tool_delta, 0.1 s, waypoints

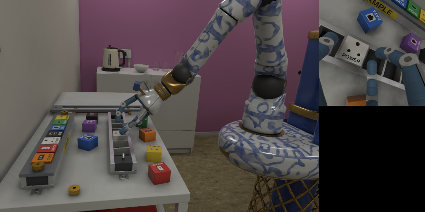R -102 281 755, -74 66 -14, -19 -1 98, 48, tips 0 -65 147, 13 8 147, -13 8 147. Base. Camera 1214, 2 28 96, 100 -6 0

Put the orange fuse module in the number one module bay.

R477532458519493483501t500500500i500500500m500500500
